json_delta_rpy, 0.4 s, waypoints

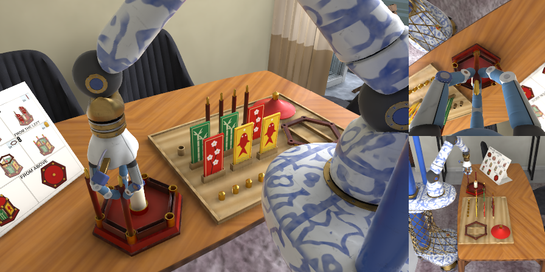R 322 392 918, 1 1 -100, 86 50 1, 7, tips 0 -12 144, 10 6 144, -9 6 144. Base. Camera -162 483 1366, 71 -42 -57, -52 -86 -1

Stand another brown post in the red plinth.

{"arm": {"position": {"x": 0.2, "y": 0.2, "z": -11.6}, "grip": 0.18, "thumb": {"thumb_x": 0.0, "thumb_y": 25.1, "thumb_z": -17.0}, "index": {"index_x": -30.1, "index_y": -18.7, "index_z": -27.9}, "middle": {"middle_x": 30.3, "middle_y": -18.9, "middle_z": -27.4}}, "base": {"forward": 0.0, "left": -0.1, "turn_left": 0.0}}
